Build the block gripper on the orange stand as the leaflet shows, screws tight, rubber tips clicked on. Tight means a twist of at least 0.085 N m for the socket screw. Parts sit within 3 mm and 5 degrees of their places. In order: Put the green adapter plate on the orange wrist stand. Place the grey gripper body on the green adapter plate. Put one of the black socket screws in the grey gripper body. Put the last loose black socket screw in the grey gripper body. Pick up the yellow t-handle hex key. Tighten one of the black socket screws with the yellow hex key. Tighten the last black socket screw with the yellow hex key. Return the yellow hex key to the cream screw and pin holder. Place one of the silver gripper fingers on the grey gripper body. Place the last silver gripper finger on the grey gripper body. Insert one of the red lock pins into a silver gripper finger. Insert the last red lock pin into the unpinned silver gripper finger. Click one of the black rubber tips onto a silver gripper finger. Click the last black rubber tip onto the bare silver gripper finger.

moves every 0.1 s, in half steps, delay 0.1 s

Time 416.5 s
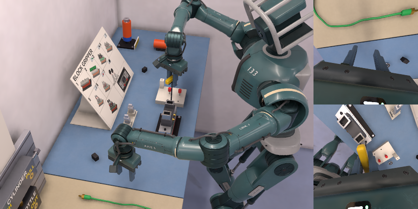C542 R521734546500600500410500544015e540683619 L479768451501600500416501554046e548699427

R500502500500380500500e497512499
R500500500500382500500
R500500500500382500500
R500500500500382500500
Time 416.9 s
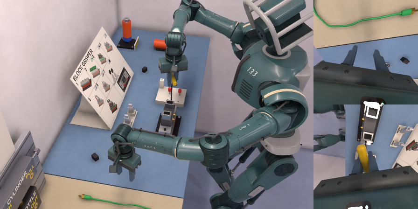C542 R521734546500600500410500457015e539687619 L479768451501600500416501554046e548700427

R500500500500382500500
R500500500500380500500e497512499
R499500498500382500500
R499500498500382500500
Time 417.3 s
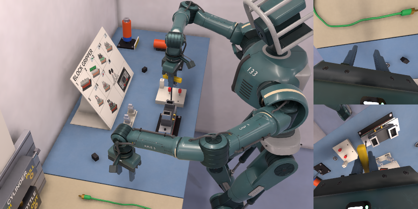C542 R521734546499600500467500406015e538689619 L479768451501600500416501554046e548699427

R500502500500382500500
R500508500500382500500e498512501
R500514500500390500500e498512501
R500510500500430500500
